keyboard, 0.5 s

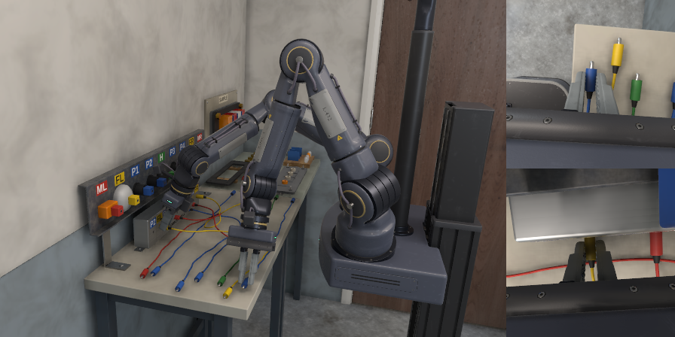R -241 521 1171, -39 91 10, 26 0 97, 12. L 1 542 918, -11 92 -39, -96 0 27, 13. Base. Camera 571, 1 28 96, 100 -3 0

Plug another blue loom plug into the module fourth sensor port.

R> d6 r11 s1 z12 L> a29 r37 w24 e19 x13
